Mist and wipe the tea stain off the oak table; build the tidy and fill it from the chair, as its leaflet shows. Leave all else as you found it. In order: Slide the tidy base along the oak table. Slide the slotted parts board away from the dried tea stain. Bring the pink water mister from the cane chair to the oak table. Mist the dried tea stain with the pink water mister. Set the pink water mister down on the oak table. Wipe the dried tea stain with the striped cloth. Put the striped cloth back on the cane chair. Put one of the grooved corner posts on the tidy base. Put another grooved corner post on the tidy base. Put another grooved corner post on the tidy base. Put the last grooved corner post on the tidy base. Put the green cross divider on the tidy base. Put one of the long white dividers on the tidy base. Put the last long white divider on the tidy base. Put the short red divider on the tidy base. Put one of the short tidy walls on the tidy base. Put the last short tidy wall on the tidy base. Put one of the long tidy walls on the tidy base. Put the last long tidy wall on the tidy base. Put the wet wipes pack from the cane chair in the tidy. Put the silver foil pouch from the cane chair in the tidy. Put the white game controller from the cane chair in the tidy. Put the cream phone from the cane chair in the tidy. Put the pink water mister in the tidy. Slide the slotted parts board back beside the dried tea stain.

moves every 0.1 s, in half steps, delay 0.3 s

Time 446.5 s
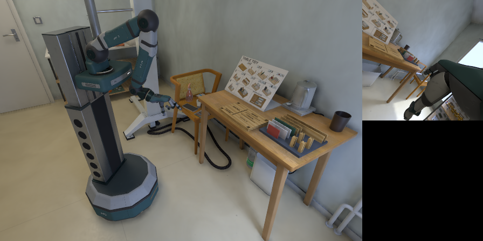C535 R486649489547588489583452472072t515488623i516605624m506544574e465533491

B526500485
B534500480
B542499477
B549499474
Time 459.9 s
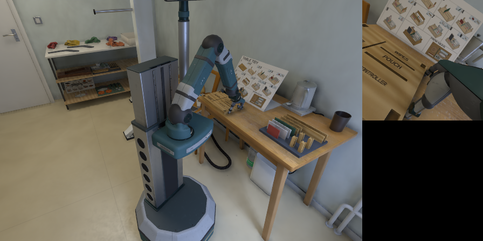C535 R593679543491598518588500548067t516489623i515598626m506544574e536558480

R496492506502502500500t501503501
R504470492502504500500t501503501
R510444482502506500500t501502500
R514416476500506500500t499499500i499504499
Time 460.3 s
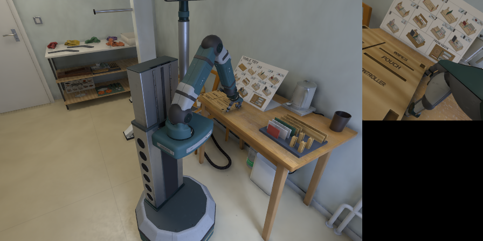C535 R591679546490597520588500548063t517492623i516595626m506544574e536559482

R514400474500506500500t498496500i499508499
R512392476t498495500i499508498
R510400478500504500500
R508436486
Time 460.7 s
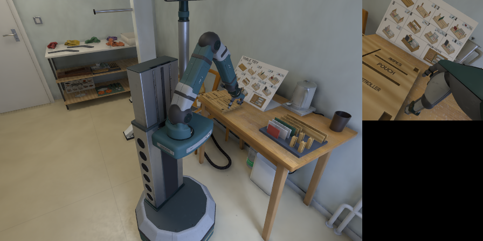C535 R593669544490597522590499544060t517494624i517596626m506544574e531553476

R504476494
hold
hold
hold
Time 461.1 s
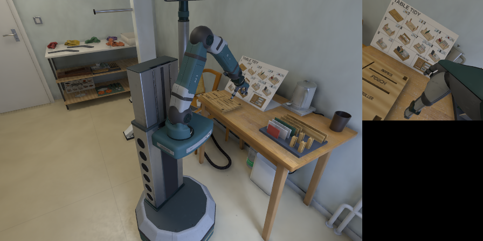C535 R595650539491597522591499542069t515490624i516603624m506544574e522547466

hold
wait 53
B503500498
B511500495
B521500490
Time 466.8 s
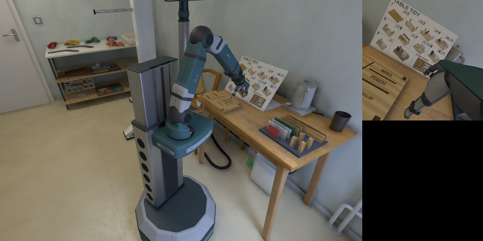C535 R595649539491597522591499542069t515489624i516603624m506544574e522547466

B530500485
B538499480
B546499476
R502500498 B554499473
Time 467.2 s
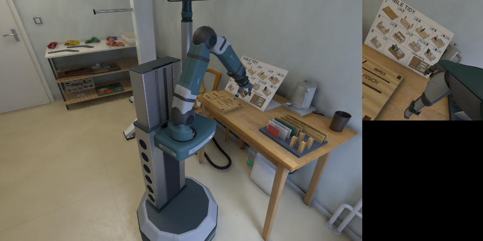C535 R601649533492597522592499540069t515489624i516603624m506544574e525547462

B560498470
B565498467
B569498467
R500498498500500500500 B572498465
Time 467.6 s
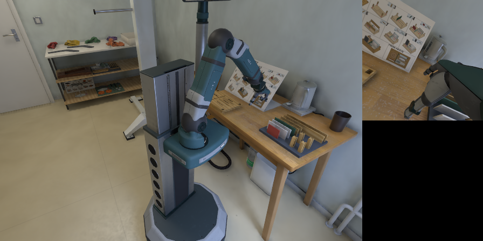C535 R624650507494597522595499532069t515489624i516603624m506544574e544547442

B573497463
B572497463
B571498466
B569498468
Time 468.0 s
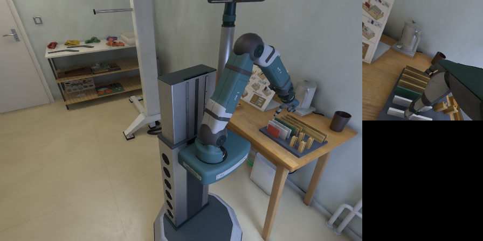C535 R650649472496597523598499522069t515489624i516603624m506544574e564547415

B565498468
B560498469
R498500502 B554498473
B546499477
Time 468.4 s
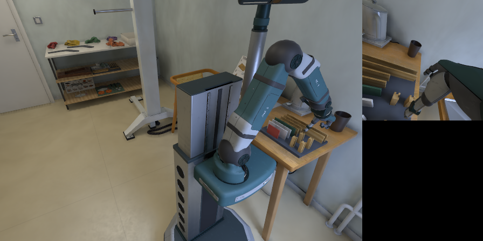C535 R670649440498597523599499513069t515489624i516603624m506544574e577547395

B538499482
B530499486
B521499490
B511500495
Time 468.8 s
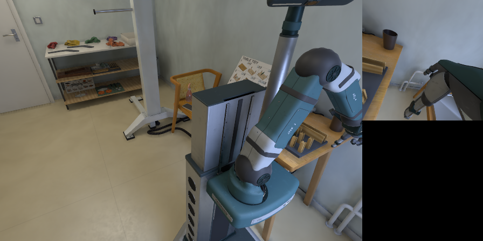C535 R684649412500597524600499506069t515489624i516603624m506544574e588547372

B504500502
B501500511
R500500500 B503500524
B505500538
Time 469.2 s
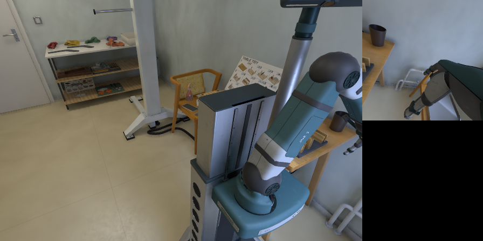C535 R688649402500597524600499503069t515489624i516603624m506544574e593547362

R500500502 B506500551
B507500562
R498500502 B508500570
B509500576
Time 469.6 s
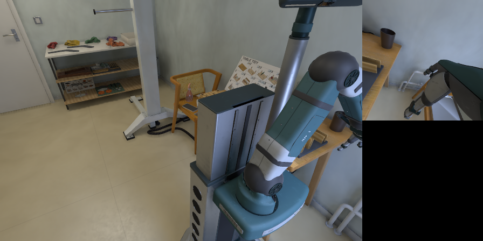C535 R685649414498597523599499514069t515489624i516603624m506544574e594547364

B509500579
B510500580
B510500578
B509500574
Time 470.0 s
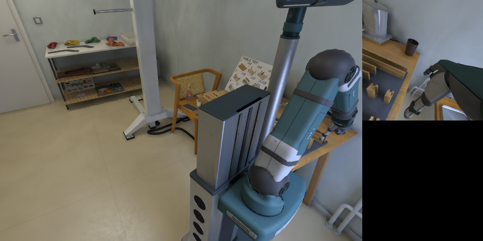C535 R675650434494597523595499532069t515489624i516603624m506544574e595547368

B508500568
B507500559
B506500548
B504500535
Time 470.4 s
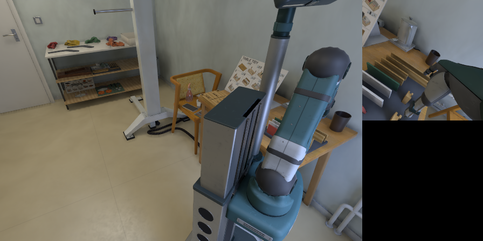C535 R657650457488597520585499553069t515489624i516603624m506544574e595547374

B503500521
R500498498
R502498498
hold
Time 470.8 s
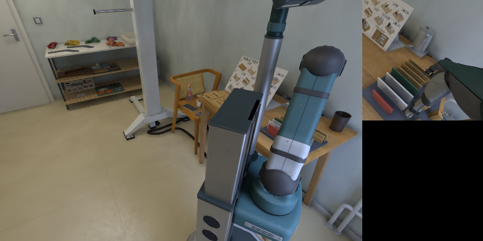C535 R647650466486597519578499562069t515489624i516603624m506544574e595547377

hold
B500500500
hold
R520502490498502498500
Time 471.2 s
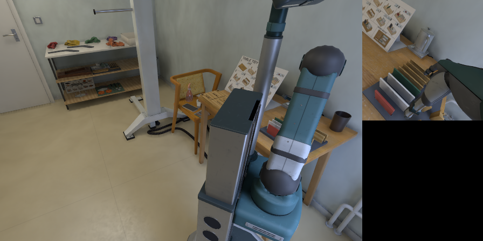C535 R648649466486597519578499562069t515489624i516603624m506544574e595547377

R556508469496508496500
R583514455496512496500
R591516447494512494500
R591514443492510494500
R589514439492510494500
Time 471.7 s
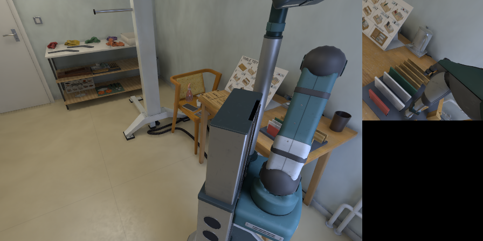C535 R653650463488598518579499561069t515489624i516603624m506544574e596547377

R589514437494512496500
R589514435494512496500
R569510445494508496500
R536506470
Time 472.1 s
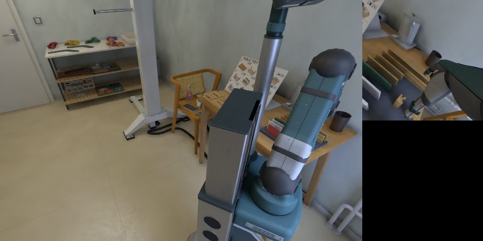C535 R673654451493599514585499553069t515489624i516603624m506544574e605550377

hold
hold
hold
hold
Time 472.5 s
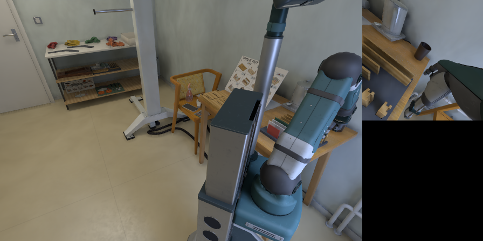C535 R684656443495599511587499549069t515489624i516603624m506544574e609551376

hold
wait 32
R502530498502504502500
R502560496504508502500
R502572498504508502500
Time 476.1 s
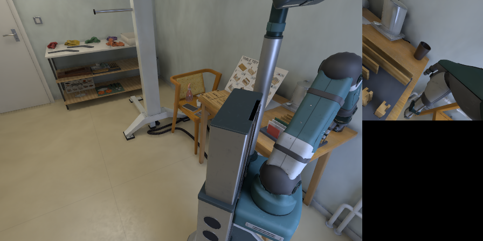C535 R685656442495599511587499549069t515489624i516603624m506544574e609551376

R500564500504506502500
R498554500
R498546502
R498542504500498500500
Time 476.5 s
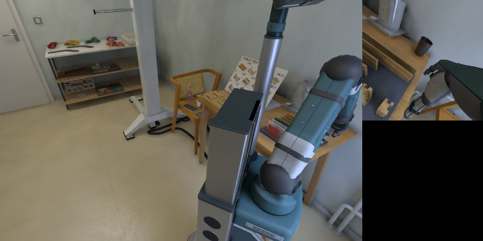C535 R685667442494599513589499545069t515489624i516603624m506544574e615555380

R496540504
R494526508500498500500
R494512510500498500500
R496502508
